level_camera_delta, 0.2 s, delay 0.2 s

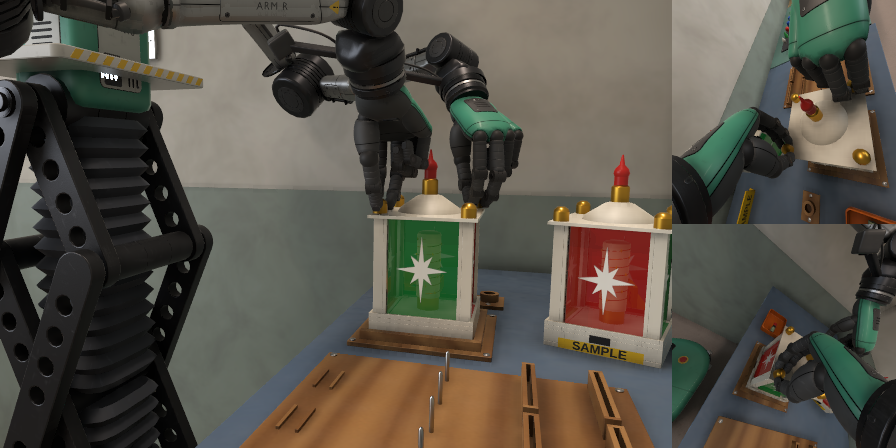R 52 52 645, -1 100 0, 41 1 91, 10, tips 14 34 123, 24 59 125, 6 60 125, -9 40 62, -21 39 56. L 183 54 714, 1 100 1, -25 -1 97, 11, tips 16 -35 124, 23 -60 125, 6 -61 125, -10 -40 61, -21 -39 55. Base. Camera 1028, 0 13 99, 100 0 0

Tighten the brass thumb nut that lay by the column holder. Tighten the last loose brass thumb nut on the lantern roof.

R500500501500613499490t503511497i499493498m500495498r500500496l500500498 L501500499500614501489t499489497i499505499m500504498r500499497l501499497 B500500500
